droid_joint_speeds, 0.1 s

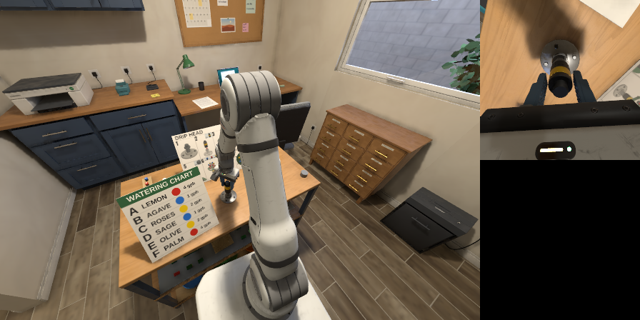R joints 1 26 122 1 31 -135, 496 -6 99, 0 1 -100, 73 68 1, 41. Torso joints 506. Base. Camera 1 120 743, 68 -27 -68, -36 -93 0

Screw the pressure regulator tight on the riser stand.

[0.00, 0.01, 0.00, 0.00, 0.00, 0.49, 0.74, 0.000, 0.000, 0.000, 0.00]
